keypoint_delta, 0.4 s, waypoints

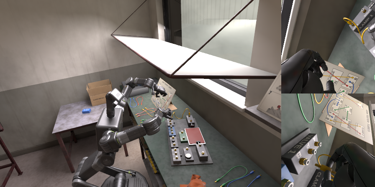R 174 916 1350, 72 68 9, -12 0 99, 0, tips 18 35 106, 18 56 109, 6 45 63, -10 43 56, -22 42 50. L 97 763 1497, -5 90 42, -100 -2 -6, 14, tips 17 -27 106, 17 -67 108, 7 -44 74, -10 -40 66, -21 -39 60. Base. Camera 1025, -6 42 90, 99 13 0

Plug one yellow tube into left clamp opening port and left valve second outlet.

R500500500500500495499500504t502521486i505480485m500500500r500500500l500500500 L493495504496502499505500503t500501500i500500500m500500500r500500500l500500501 B500500500
